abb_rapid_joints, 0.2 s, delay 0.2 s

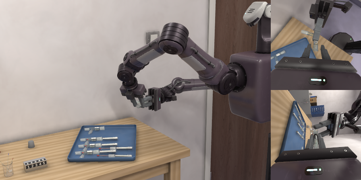R joints 66 -19 -70 39 -39 43 128, 449 372 149, -34 94 0, 0 0 100, 15. L joints 9 129 -28 111 -26 48 -111, 428 404 156, 26 -46 -85, -87 -50 1, 34. Torso joints 639. Camera -916 1176 633, 84 -47 -25, -50 -87 -3
T_ROB_R: MoveAbsJ [66.0,-18.7,-70.4,39.2,-39.3,43.1,127.6], vmax, fine, tool0;
T_ROB_R: g_MoveTo 14.8;
T_ROB_L: MoveAbsJ [8.9,129.4,-27.6,111.4,-25.9,47.9,-111.3], vmax, fine, tool0;
T_ROB_L: g_MoveTo 34.4;
Set_torso [639.0];

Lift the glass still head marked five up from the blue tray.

T_ROB_R: g_MoveTo 0.0;
T_ROB_L: MoveAbsJ [16.6,131.6,-35.3,112.2,-26.5,48.8,-110.5], vmax, fine, tool0;
T_ROB_L: g_MoveTo 32.0;
